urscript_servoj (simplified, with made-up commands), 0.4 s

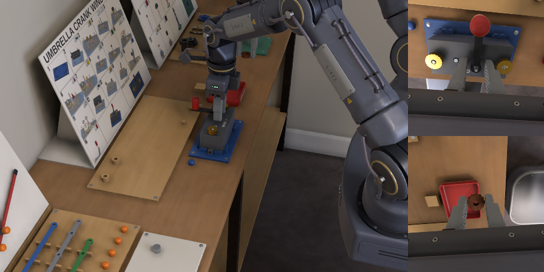R joints 18 32 5 89 -27 56 -91, 494 -353 110, 0 0 -100, -100 -3 0, 26. L joints -43 66 -14 69 -4 58 40, 499 -111 72, 0 0 -100, 4 -100 0, 26. Torso joints 464. Base. Camera 147 1218 1010, 23 -77 -59, -96 -29 1
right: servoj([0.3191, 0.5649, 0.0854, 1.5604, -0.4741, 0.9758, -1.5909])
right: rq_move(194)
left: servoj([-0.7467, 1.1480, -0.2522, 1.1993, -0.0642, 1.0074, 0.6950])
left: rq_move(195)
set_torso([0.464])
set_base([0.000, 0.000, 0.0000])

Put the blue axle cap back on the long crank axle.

right: rq_move(216)
left: servoj([-0.7483, 1.0920, -0.2414, 1.1835, -0.0706, 1.0821, 0.6566])
